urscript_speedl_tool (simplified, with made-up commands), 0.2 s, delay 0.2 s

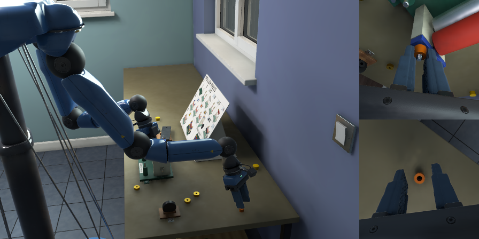R 209 820 1031, 27 94 -20, -60 0 -80, 36. L -129 741 1279, 28 94 -21, 59 1 81, 16. Base. Camera 868, -1 42 91, 100 3 0

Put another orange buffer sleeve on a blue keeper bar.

right: speedl(in_tool([0.000, 0.000, 0.000, 0.00, 0.00, 0.00]), a=5)
right: rq_move(158)
left: speedl(in_tool([0.001, -0.001, 0.005, 0.00, 0.00, 0.00]), a=5)
left: rq_move(227)
set_base([0.000, 0.000, 0.00])
